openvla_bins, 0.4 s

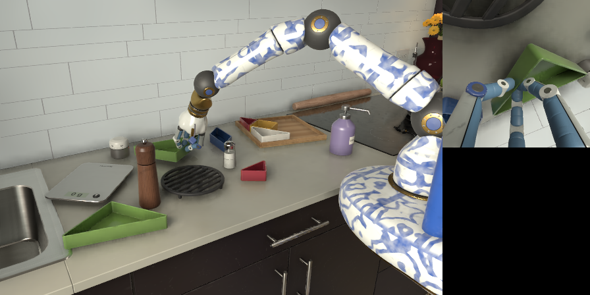R -117 -5 1195, -31 67 67, -82 -55 17, 0, tips 0 -11 145, 5 3 145, -5 4 146. Base. Camera 500, -1 -92 -38

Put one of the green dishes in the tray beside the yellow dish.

157 80 136 128 128 128 56 128 128 128 128 128 128 128 128 128 128 128 128
